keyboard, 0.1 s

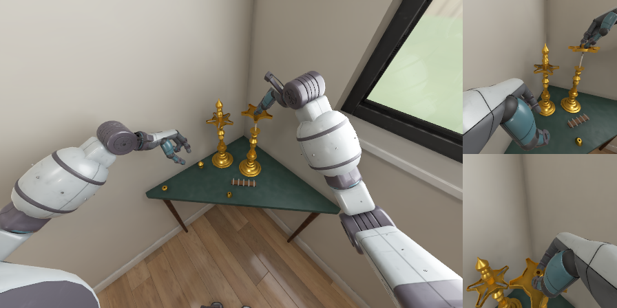R 119 389 604, -49 83 24, 38 -4 92, 5, tips 24 40 153, 24 75 155, 9 56 79. L -196 512 453, 47 88 -8, -18 1 -98, 26, tips 22 -26 153, 22 -90 155, 9 -55 92. Base. Head 6 48. Camera 804, 0 74 67, 100 0 0

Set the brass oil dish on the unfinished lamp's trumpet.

R> f2 x5 thumb -1 0 0 index 1 0 -1 L> x1
